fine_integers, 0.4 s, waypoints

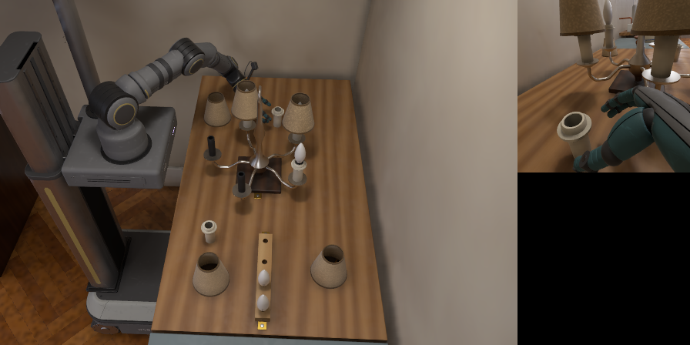R 477 317 66, 76 0 -65, 1 -100 0, 69, tips 13 -1 105, 17 80 106, 3 81 105. Base. Camera 481 -927 1165, -2 65 -76, 100 4 1
47671,31743,6568,28557,105,13084,6893,1334,-131,10469,1741,7975,10559,345,8069,10513,0,0,0

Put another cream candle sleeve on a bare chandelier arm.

50917,31756,3766,28565,117,13098,5721,1296,481,10463,1740,7405,10555,348,7315,10513,-4,-3,-1
